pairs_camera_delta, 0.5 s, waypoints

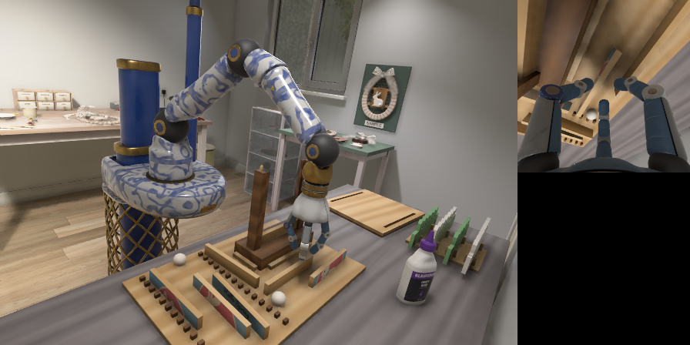R 110 188 726, -11 94 31, 72 29 -63, 35, tips 0 -26 146, 22 13 146, -22 13 146. Base. Camera 1277, 11 -94 -31

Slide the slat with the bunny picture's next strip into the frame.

position x=-18 y=+28 z=-9 rotation rx=+0.0 ry=+0.0 rz=-0.1 grip=-1 thumb thumb_x=+0 thumb_y=+1 thumb_z=+0 index index_x=+0 index_y=+0 index_z=+0 middle middle_x=+0 middle_y=+0 middle_z=+0 | base forward=+0 left=+0 turn_left=+0.0
